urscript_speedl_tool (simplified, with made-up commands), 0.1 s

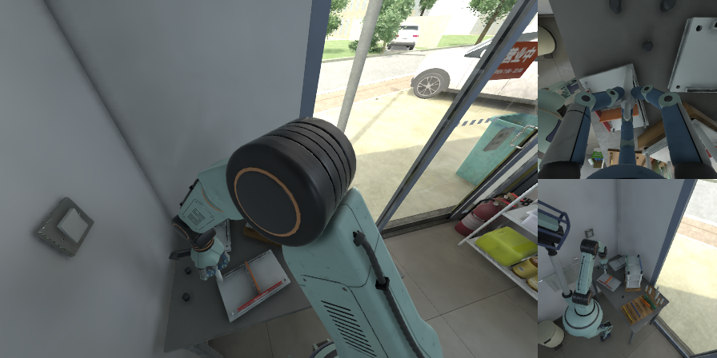R -181 614 265, 2 100 -2, 29 1 96, 12, tips 0 -13 146, 12 7 145, -12 7 146. Base. Camera 747, 0 65 76, 100 0 0

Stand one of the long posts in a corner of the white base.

speedl(in_tool([0.004, -0.009, -0.018, 0.00, 0.00, 0.00]), a=5)
rq_move(255)
set_thumb([0.000, 0.000, 0.000])
set_index([0.000, 0.000, 0.000])
set_middle([0.000, 0.000, 0.000])
set_base([0.000, 0.000, 0.00])
